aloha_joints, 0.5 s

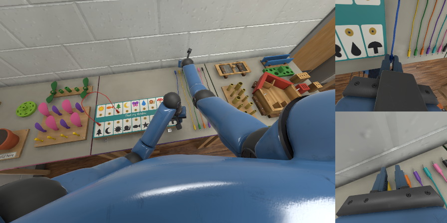R joints 4 44 39 -9 -34 -162, 831 -291 66, 74 -15 -65, -25 -97 -7, 23. L joints -47 15 106 10 -111 37, 365 -140 95, -1 -23 -97, -24 -94 22, 11. Torso joints 603. Base. Camera 92 -13 769, 45 -9 -89, -20 -98 0
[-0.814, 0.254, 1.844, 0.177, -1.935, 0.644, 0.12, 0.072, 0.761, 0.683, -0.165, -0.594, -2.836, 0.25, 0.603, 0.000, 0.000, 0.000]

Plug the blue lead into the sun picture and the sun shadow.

[-0.817, 0.098, 2.083, -0.113, -1.791, 0.312, 0.00, -0.017, 0.576, 0.858, -0.325, -0.427, -2.756, 0.25, 0.603, 0.000, 0.000, 0.000]
